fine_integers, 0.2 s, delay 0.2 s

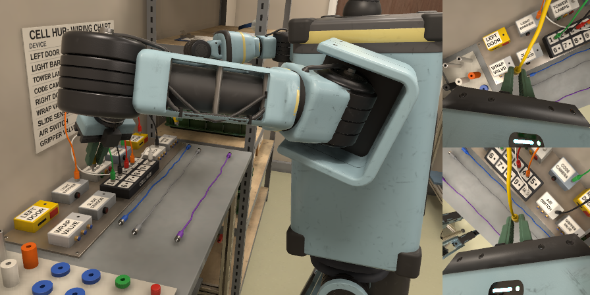R 512 -182 187, 12 34 -93, 92 -38 -2, 12. L 502 210 187, 43 -8 -90, -43 -89 -13, 12. Base. Camera -64 846 546, 35 -86 -36, -91 -40 6
51220,-18152,18714,-24047,-16052,-4240,1233,50218,21035,18650,-29523,7211,-7046,1232,0,0,0

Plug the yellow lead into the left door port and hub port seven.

54102,-6843,17887,-23210,-13445,-6790,19,59677,22947,17866,-30207,4525,-10763,8,-8,4,0
